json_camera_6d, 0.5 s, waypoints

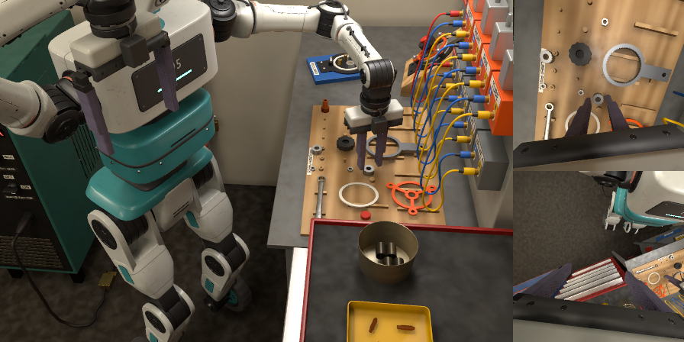R -187 -76 866, 7 75 66, 63 -55 55, 128. L 287 -23 1368, 7 75 66, 97 -20 11, 35. Base. Camera 954, -7 -75 -66
{"right": {"position": [-0.187, -0.076, 0.866], "rotation": [-0.772, -0.382, 0.509, 0.633, -0.545, 0.550], "gripper": 0.128}, "left": {"position": [0.287, -0.023, 1.368], "rotation": [-0.215, -0.636, 0.741, 0.974, -0.195, 0.115], "gripper": 0.035}, "base": [0.000, 0.000, 0.000]}

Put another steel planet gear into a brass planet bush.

{"right": {"position": [-0.187, -0.076, 0.866], "rotation": [-0.772, -0.382, 0.509, 0.633, -0.545, 0.550], "gripper": 0.128}, "left": {"position": [0.287, -0.008, 1.380], "rotation": [-0.214, -0.635, 0.742, 0.974, -0.195, 0.115], "gripper": 0.035}, "base": [0.000, 0.000, 0.000]}
